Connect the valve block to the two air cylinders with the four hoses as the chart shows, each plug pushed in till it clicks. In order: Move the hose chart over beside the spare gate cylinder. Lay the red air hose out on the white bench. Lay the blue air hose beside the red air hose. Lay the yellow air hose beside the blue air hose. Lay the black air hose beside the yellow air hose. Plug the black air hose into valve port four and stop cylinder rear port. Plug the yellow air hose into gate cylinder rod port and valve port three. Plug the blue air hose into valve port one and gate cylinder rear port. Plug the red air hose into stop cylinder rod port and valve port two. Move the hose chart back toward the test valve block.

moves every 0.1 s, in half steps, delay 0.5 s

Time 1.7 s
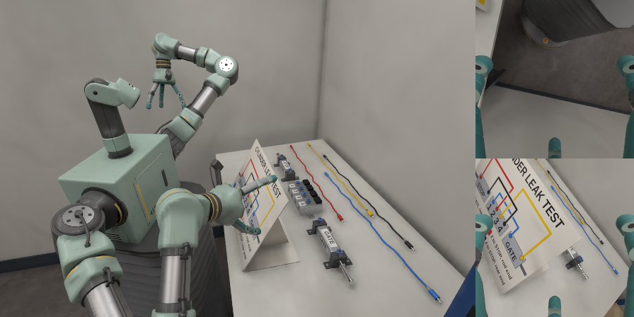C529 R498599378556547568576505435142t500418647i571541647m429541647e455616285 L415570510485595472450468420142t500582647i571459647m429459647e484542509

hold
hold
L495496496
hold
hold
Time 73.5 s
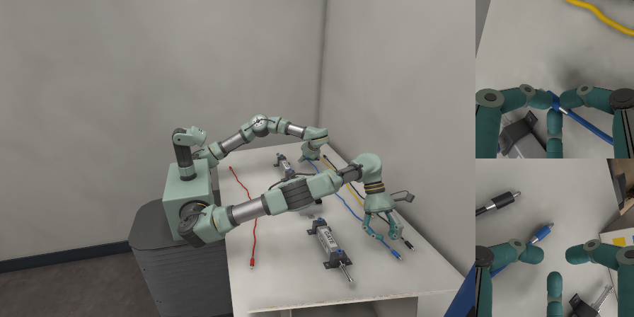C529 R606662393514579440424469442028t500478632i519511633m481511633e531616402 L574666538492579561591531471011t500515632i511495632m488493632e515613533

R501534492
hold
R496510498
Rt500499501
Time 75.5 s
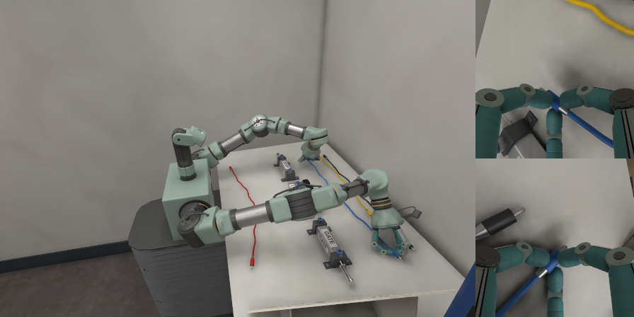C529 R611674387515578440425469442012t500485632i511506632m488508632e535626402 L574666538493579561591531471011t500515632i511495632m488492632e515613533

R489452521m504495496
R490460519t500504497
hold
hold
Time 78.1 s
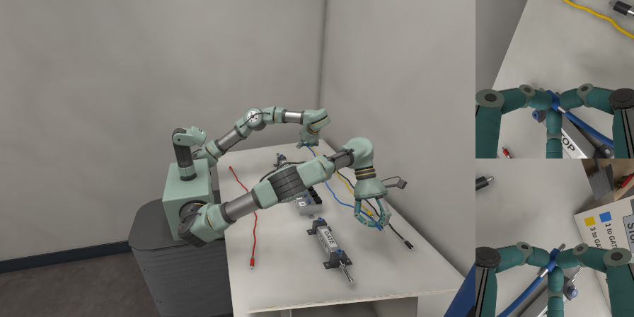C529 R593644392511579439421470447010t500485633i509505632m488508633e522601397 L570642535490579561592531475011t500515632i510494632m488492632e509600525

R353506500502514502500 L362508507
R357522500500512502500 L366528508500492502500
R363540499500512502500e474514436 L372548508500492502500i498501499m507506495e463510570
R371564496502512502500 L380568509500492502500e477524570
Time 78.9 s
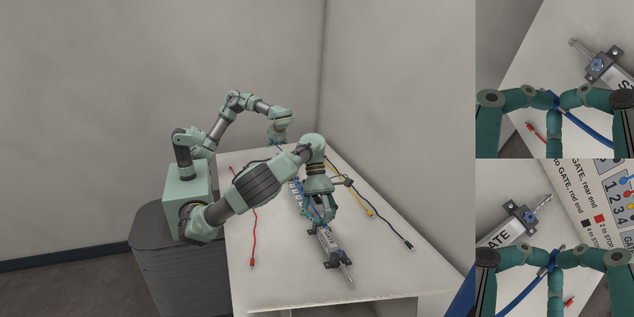C529 R549640392503579439415470457010t500485633i509505632m488508633e501586375 L529640537487579560593530481010t500515632i510495631m488492632e487586551

R398584495 L402580510498498500500
R414580495 L418574510i499500500m507507494
R433574492 L436568510
R455564490 L456560511
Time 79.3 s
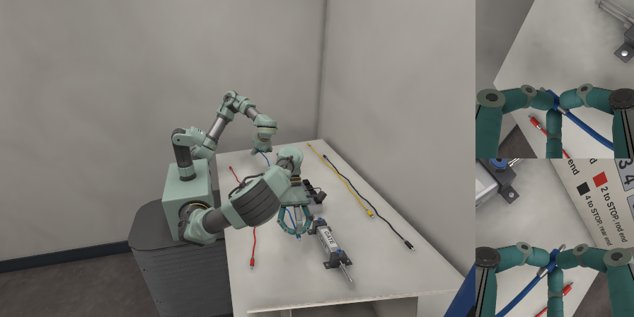C529 R530650391500579439413470461010t500485633i509505632m488508633e500592365 L512651538485579560594531483010t500515632i510495631m488492632e484590562

R473552491t500506496i499499500m505494495 L473550509t500496498i500500501m504505497
R487532494t500502499i499500500m502498499 L485532506t500499499i500500501m501502499
Rt500499500i501500500m499500500 L494516503t500501500i501500500m499500500
Rt500498500i502501500m498501500 Lt500502500i502499500m498499500
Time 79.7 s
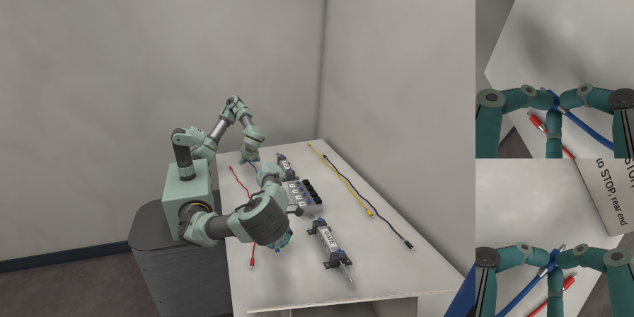C529 R514664391500579439413470461010t500485633i509505632m488508633e505601360 L496664540485579560594531484010t500515632i510495631m488492633e487599570

R498500500t500496500i504502501m497502500 Lt500504500i503498500m497498500
Rt500495500i505503500m496502500 Lt500505500i504497500m496497500
Rt500495500i508505500m495503500 Lt500505500i507495500m495497500
Rt500496500i507504500m495502500 Li506496501
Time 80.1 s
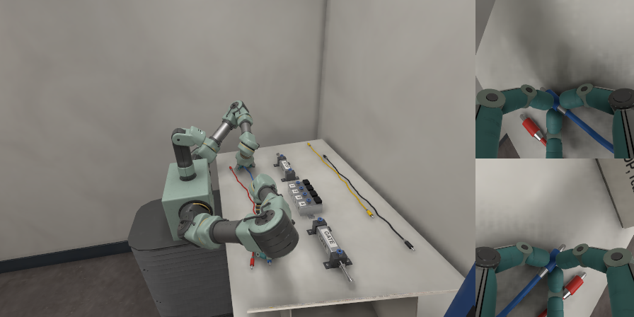C529 R509673389500579439413470462010t500485633i509505632m488508633e510609358 L491673541484579559594531484010t500515632i510495632m488492633e491607573

Rt500496500i505503501 Lt500502500i505497501m497499500
Rm496501500
Lt500502501
Rt500498501 Li501499500
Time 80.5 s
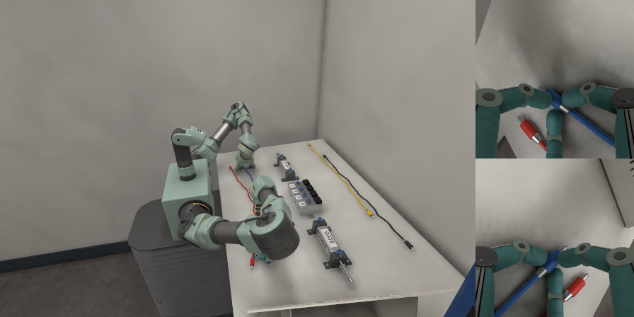C529 R508674389500579439413470462017t500482633i512507632m486509633e510610358 L491674541484579559594531484017t500519632i512494632m485491633e491607573

hold
Lt500502501
Rt500498502m498499501
Rm499499501
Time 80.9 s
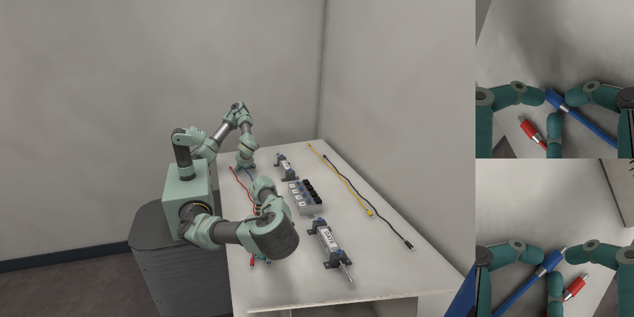C529 R508674389500579439413470462027t500478632i518511632m481511632e510609358 L491674541484579559594531484026t500521632i518490632m481489633e491607573

hold
R502496500t500494501i504503500m495501501 L502496502
R509474505498492500500t500485503i512507504m486506504 L509474505500506500500
R524450515498486500500t500478510i518511513m475513514 L525450511502510500500
R552432533496478500500t500475514i514508512m477512514 L552430523502516500500t500499500
R579426548496476500500t500489510i510506509m490507509 L578426534502518500500
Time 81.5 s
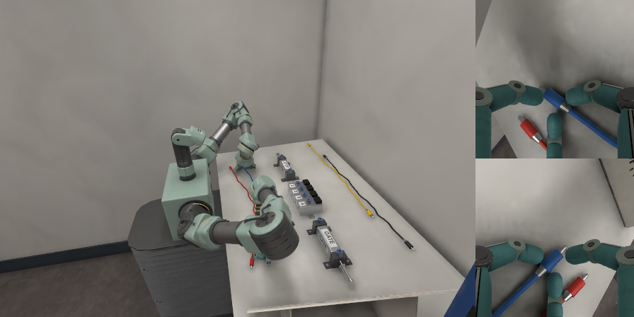C529 R508674389500579439413470462028t500478633i518511633m480512632e510609357 L491674541485579559594530484028t500522632i519489632m481489633e491607573

R601430561496476500500t500499504m502500502 L603430543502518500500
R615434567496476500500t500503501m506498500 L617436549502518500500
R618438569498476500500t500503500 L621438549502518500500
R618438569498476498500 L623438551502518498500
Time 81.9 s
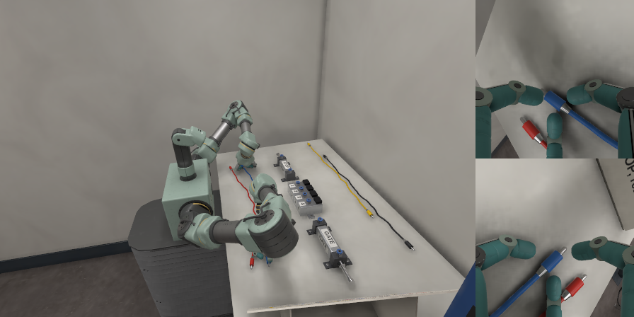C529 R510671390501579439414470459053t500465637i528516637m469516638e508607358 L492671542486579560593531482029t500523633i519489632m481489633e489605573

R618438569498476498500 L623438551502520498500
R618440569498476498500 L623440551502520498500
R620448571498476498500 L625448552502520498500
R624462572498476498500 L629460552502518498500
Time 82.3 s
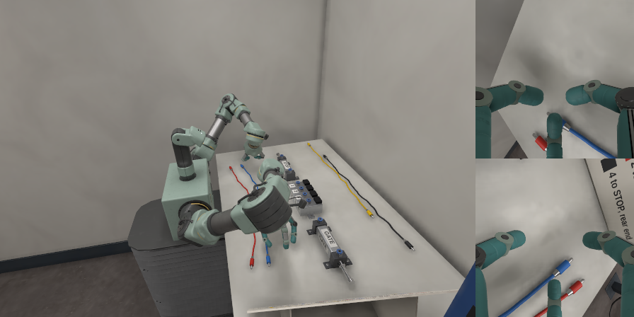C529 R524661398509578438419469450074t500455647i538522646m460523647e507596368 L506660548490579561591531474028t500522633i519489632m481489633e480595571

R626480572498476498500e543518592 L631478552504518499500
R628496572498476498500e551532591 L633494553504518499500
R628508572496476498500e555544591 L633508553502520498500
R628514572498476498500 L633514553502520498500
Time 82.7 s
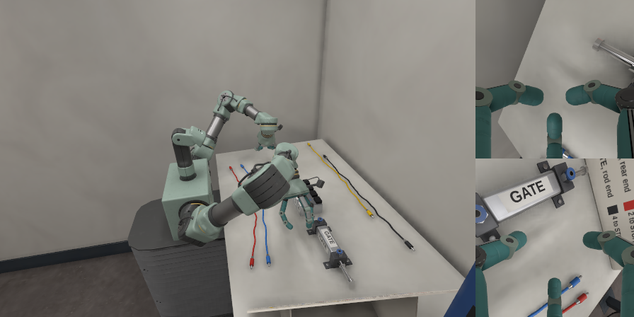C529 R543651409516578439426468440073t500456647i538522646m461522647e508590381 L525651556496578562588532466028t500522633i519489632m481489633e479590567

R628518572498476498500 L633518553502520498500e577564479
R628520572498476498500 L633518553502520498500e583576478
R626524570498476498500 L631522552502520498500e586586474
R621530563498476498500 L625530552502518498500
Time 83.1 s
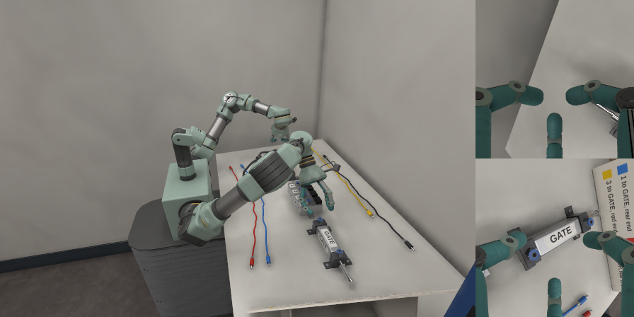C529 R563647420524577441434468432073t500456647i538522646m461522647e513590395 L546647564502578563585532458028t500522633i519489632m481489633e484591563

R607542546498476498500 L607544548502516498500
R590552525498478498500 L588554539502516498500
R568556506 L563558530
R549554496 L544552522
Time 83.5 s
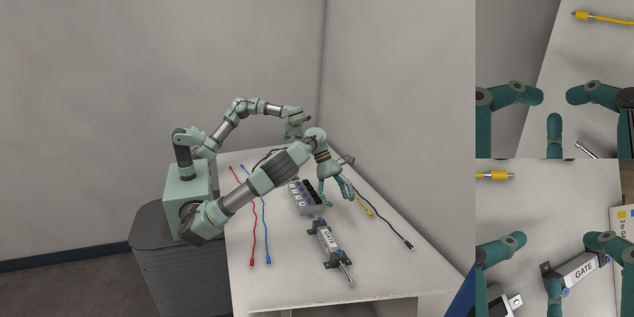C529 R583649432531576443443467425073t500456647i538522646m461522647e521598410 L566649573508577563580532450028t500522633i519489632m481489633e495599560

R529538494 L525536511
L512520503
R502506496
hold
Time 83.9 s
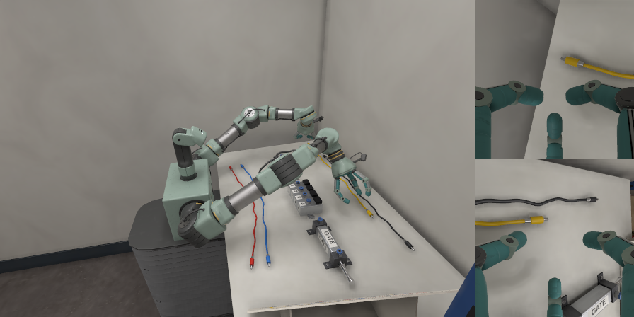C529 R603656441539575447453466418073t500456647i538522646m461522647e528612424 L586656582514577563575533443028t500522633i519489632m481489633e508614555

hold
hold
hold
hold
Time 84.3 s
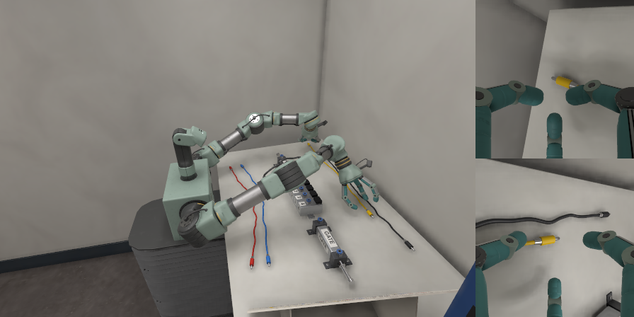C529 R608662440540575447455466418073t500456647i538522646m461522647e530616425 L591662584516576563574533441028t500522633i519489632m481489633e510618554

R499498496 L497496496
R499498494 L497494494
hold
hold
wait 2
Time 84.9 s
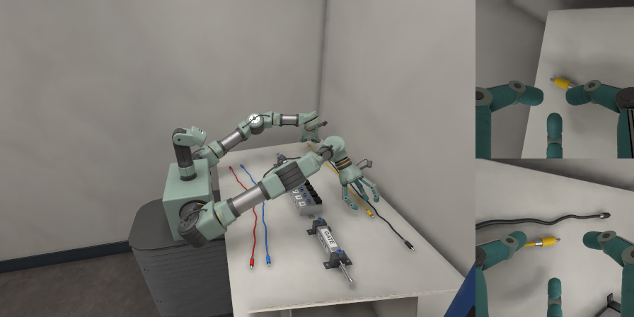C529 R608662440540575447455466417073t500456647i538522646m461522647e530616425 L591662584516576563574533441028t500522633i519489632m481489633e511618554

R500506486500494502500
R503512472501488504500
R504522464501484504500
R504526464501484504500
R503530474
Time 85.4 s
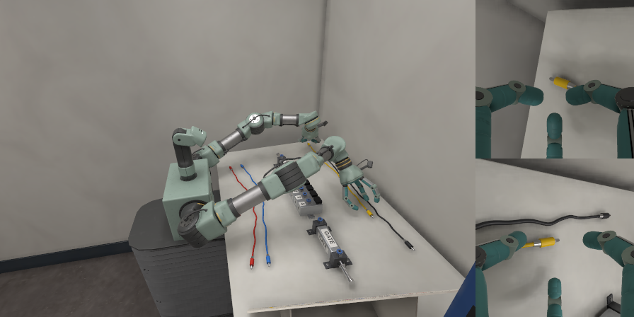C529 R608662440540575447455466417073t500456647i538522646m461522647e530616425 L591662583516576563574533441028t500522633i519489632m481489633e511618554

R504528486
R515520496500496500500
R528510499
R542502501
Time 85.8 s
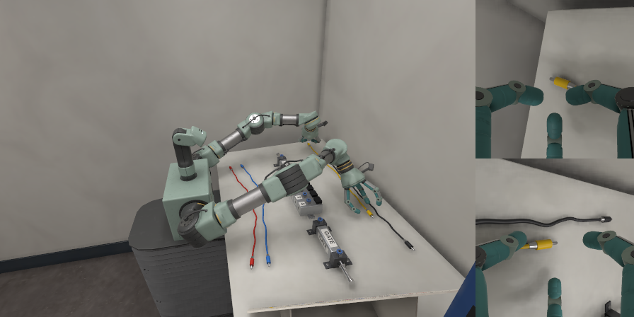C529 R609665436542576450460466415073t500456647i538522646m461522647e531616421 L591662583516576563574533441028t500522633i519489632m481489633e511618554

R546498502
R530484502t500498500
R508468501500502500500t500502495i496497495m504498495
R479460507500508498500t500507491i489493486m511494486
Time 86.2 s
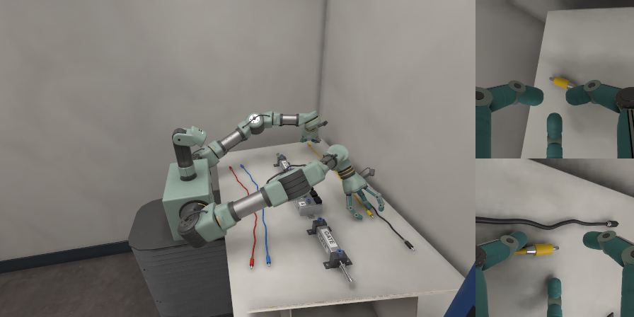C529 R611669434543576452464466413072t500457647i538522646m461522647e532618416 L591662583516576563574533441028t500522633i519489632m481489633e511618554

R457460519500516496500t500511487
R444468527501522494500t500512490i491495491m509495491
R444474529499524494500t500509494i491495497m509495497
R457484521i495497499m508495499
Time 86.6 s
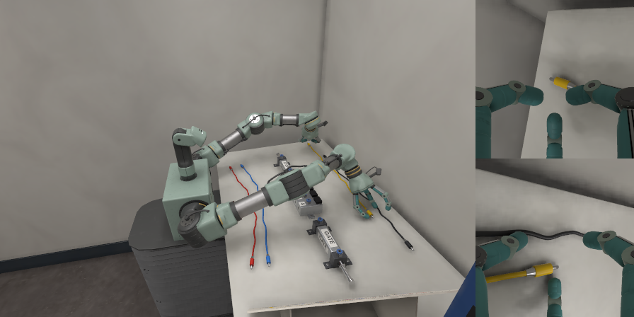C529 R617669435543576452464466413072t500457647i538522646m462522647e533623423 L591662583516576563574533441028t500522633i519489632m481489633e511618554

R472490511t500503499i496497500m505497499
R486496502500504500500t500504500i497498500m503498500
Rt500500501i499500500m501500500
Rt500500499i495497498m505497498
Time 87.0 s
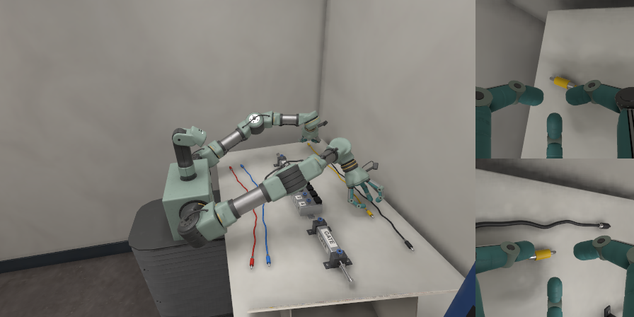C529 R612663438541576449457467416045t500469634i526515633m473515633e531619425 L591662583516576563574533441028t500522633i519489632m481489633e511618554

Rt500503500i499500500m501500500
R499500496t500503499i498499499m502499499 L498500500
R510514485t500505498i496498498m504498498 L501514512500498500500
R519532476502502500500t500501500i499500500m500499500 L507532525500496500500
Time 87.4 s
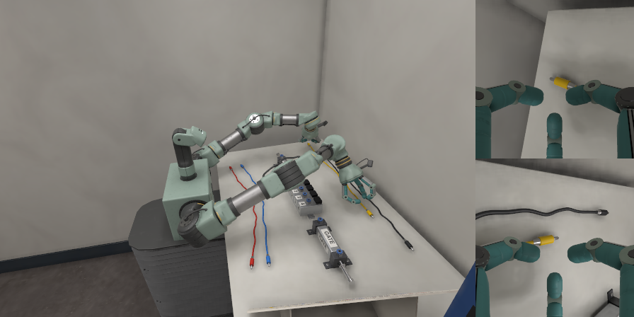C529 R608661440539575446452467419032t500475633i520511633m480511633e530616427 L591662583516576563574533441028t500522633i519489632m481489633e511618554

R528550467t500501501i501501501m498501501 L510550535500494500500
R530560465 L512558536500494498500
R524556471 L509554527
R509546479500502500500 L500544518500496498500
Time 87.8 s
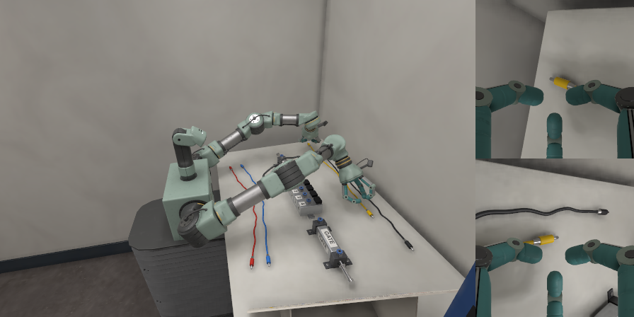C529 R608662440538575446451467419027t500477632i518511632m482510632e530616427 L591662583516576563574533441028t500522633i519489632m481489633e511618554

R483530488502514500500 L479526505498488500500
R459514493504530502500 L459512493498476500500
R442506497506542503500 L441506487496464501500
R433506502505548505500 L434506482496458501500
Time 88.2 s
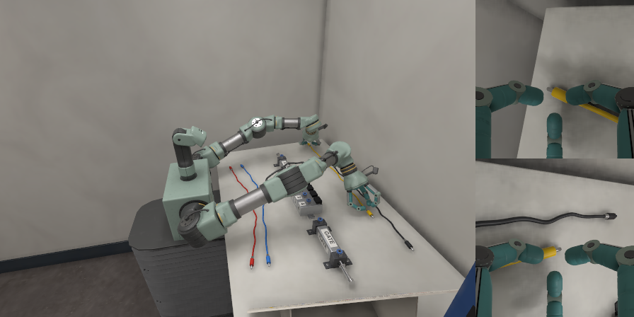C529 R613670435537576446451467419027t500478633i518511632m481511632e533623426 L593671589514576563576532444028t500522633i519489632m481489633e513625554

R431508504505550505500 L432508479496456503500
R431508506505548505500 L434510478496458503500
R445510503504536502500t500499500 L450512482498470504500
R466508502502522502500 Lt500501500
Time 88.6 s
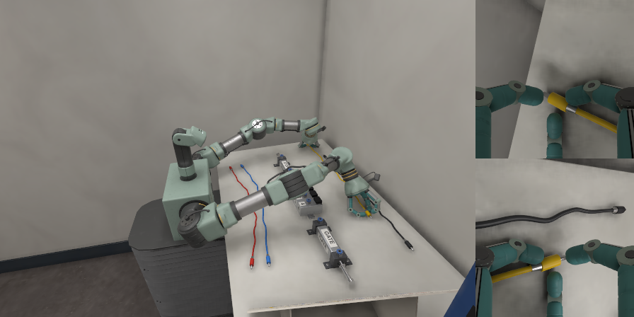C529 R610673434533576444444468423027t500478633i518511632m481511633e533624425 L590673590511577563580531449027t500522633i519489632m481489633e513626555

L483510494
Rt500505500i496497500m503497500 Lt500495500i496502500m503503500
hold
R494508499m503497500 Li496502500m503503500
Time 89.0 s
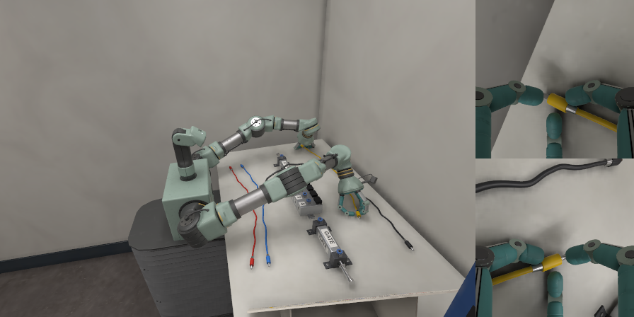C529 R600674434517579441427470439027t500479633i518511632m482511632e532624429 L581673587497579562590530467027t500522633i519489632m482489632e512623556

Rt500504500i496498500m503497500 Lt500496500i496503500m503503500
Ri496498500m503497500 Lt500497501i496503500m503503501
Rt500498500i496498500m499499500 Lt500502500i496503500m499501500
Ri496498500 Li496502500
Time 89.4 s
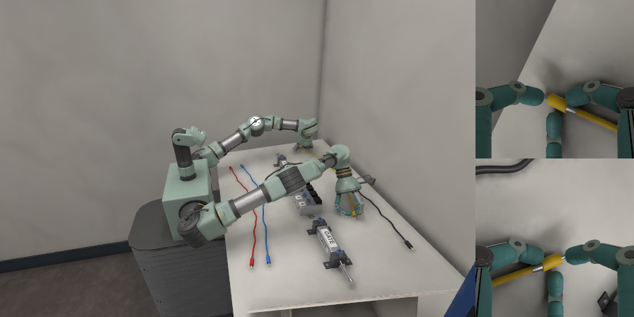C529 R598674435513579440423471444024t500480632i517510632m483511632e532623429 L578674586494579561591529471024t500520632i518490632m484489632e511622556

Ri496498500 Lt500503500i496502500
Rt500500501i499500500m501499500 Lt500499500i499500499m501502499
R496506500500500502500t500503499i497498497m504497498 Lt500497500i497501498m504503498
R496502500t500504499i496498497 L498504498t500496499i496501497m505503498
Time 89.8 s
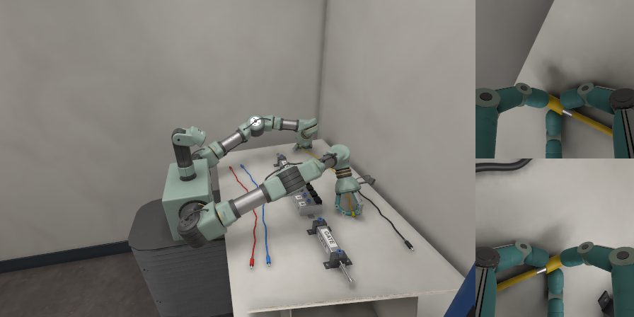C529 R598674435513579440423470444015t500484632i513507632m487509633e532624429 L578674586494579561591530471015t500515632i513493633m487491633e511622556

R496494500 L496496498i496502497
R496484501m505496497 L497486496t500497499m505505497
R495474505t500503499m506495496 L497476492i497502499m506506496
R495460511i498499500 L498462486t500496498
